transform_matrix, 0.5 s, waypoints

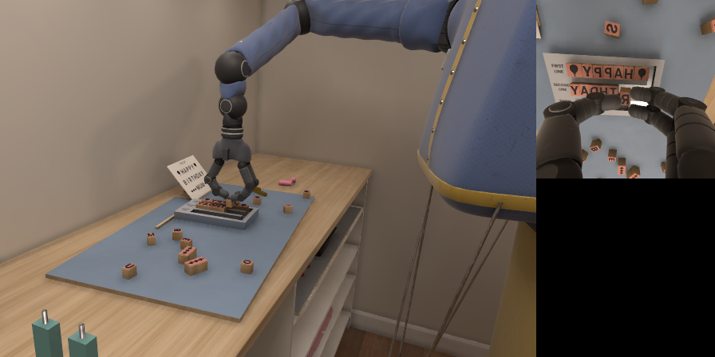R 648 -184 74, 0 1 -100, -100 8 0, 11, tips 0 -18 159, 15 15 160, -15 15 160. Base. Camera 328 868 455, 19 -94 -28, -98 -21 5
matrix: -0.082 -0.997 -0.004 0.648 -0.997 0.082 0.006 -0.184 -0.006 0.005 -1.000 0.074; gripper: 0.011; thumb: 0.000 -0.018 0.159; index: 0.015 0.015 0.160; middle: -0.015 0.015 0.160
base: 0.000 0.000 0.000

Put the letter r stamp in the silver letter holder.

matrix: -0.082 -0.997 0.007 0.649 -0.997 0.082 0.006 -0.183 -0.007 -0.007 -1.000 0.061; gripper: 0.000; thumb: 0.000 -0.014 0.157; index: 0.015 0.012 0.158; middle: -0.015 0.013 0.159
